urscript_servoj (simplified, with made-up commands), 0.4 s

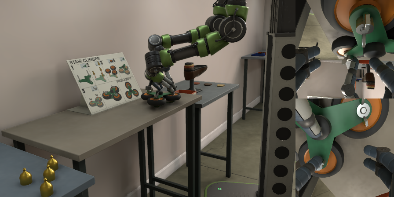R joints -20 11 71 37 -99 66, 449 -18 78, 0 0 -100, 69 -72 0, 66, tips 0 -45 146, 12 38 146, -12 38 146. L joints 3 1 74 60 -69 142, 422 69 85, -36 -60 -71, 86 -52 1, 78, tips 0 48 145, 12 -47 147, -12 -46 147. Torso joints 820. Base. Camera 179 1483 398, 23 -94 -24, -97 -22 -4
right: servoj([-0.3436, 0.2007, 1.2378, 0.6411, -1.7328, 1.1589])
right: rq_move(122)
right: set_thumb([0.000, -0.045, 0.146])
right: set_index([0.012, 0.038, 0.146])
right: set_middle([-0.012, 0.038, 0.146])
left: servoj([0.0509, 0.0129, 1.2974, 1.0484, -1.1956, 2.4834])
left: rq_move(98)
left: set_thumb([0.000, 0.048, 0.145])
left: set_index([0.012, -0.047, 0.147])
left: set_middle([-0.012, -0.046, 0.147])
set_torso([0.820])
set_base([0.000, 0.000, 0.0000])

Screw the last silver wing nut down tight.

right: servoj([-0.3340, 0.0949, 1.3733, 0.6391, -1.7621, 1.1709])
right: rq_move(137)
right: set_thumb([0.000, -0.038, 0.146])
right: set_middle([-0.012, 0.038, 0.147])
left: servoj([0.0271, 0.0348, 1.2455, 0.9807, -1.1834, 2.5362])
left: rq_move(101)
left: set_thumb([0.000, 0.046, 0.147])
left: set_middle([-0.012, -0.047, 0.147])
set_torso([0.819])
set_base([0.000, 0.000, -0.0004])
